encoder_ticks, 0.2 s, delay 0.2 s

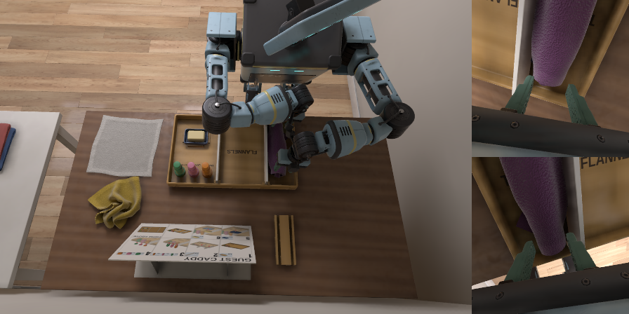R joints 127 4 -95 120 101 -93 114, 292 -1 82, -3 -21 -98, 2 -98 21, 50. L joints 124 20 -94 99 94 -75 -101, 490 5 85, 3 -19 -98, 0 98 -19, 50. Torso joints 372. Base. Camera 904 -180 1157, -39 0 -92, -3 100 1
3488,2096,971,3417,3193,990,3348,50,3459,2280,975,3175,3119,1192,895,50,372,0,0,2048

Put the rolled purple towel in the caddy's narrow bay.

3514,2096,1006,3423,3213,979,3365,50,3495,2272,979,3152,3171,1156,880,50,370,0,0,2048
